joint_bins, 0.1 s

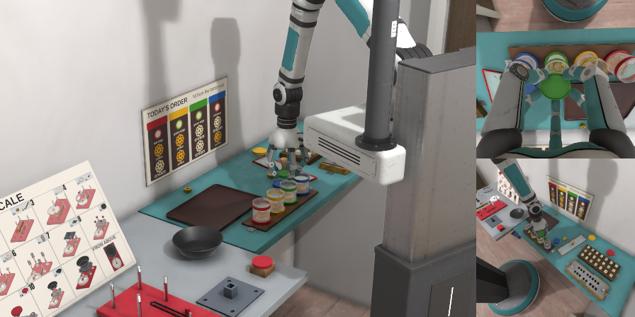R joints -4 46 119 2 14 -55, 483 31 105, 0 1 -100, 54 84 1, 50, tips 0 -33 147, 31 -10 147, 19 27 147, -19 27 146, -32 -10 146. Torso joints 835. Base. Camera -1065 1154 971, 78 -48 -40, -53 -85 -1

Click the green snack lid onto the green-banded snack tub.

128 127 131 125 126 131 57 128 128 128 128 128 128 128 128 128 128 128 128 128 128 128 128 128 128 128
